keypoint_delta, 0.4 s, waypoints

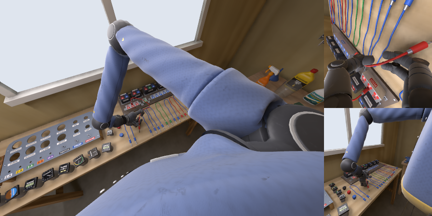R -172 803 433, 41 75 51, -46 66 -60, 17, tips 0 -20 159, 15 19 160, -15 19 160. Base. Head -24 57. Camera 855, 0 84 55, 100 0 0

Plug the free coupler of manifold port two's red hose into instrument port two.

R506488521514523472454541428t500482504i500518505m500519505 B500500500 E501500
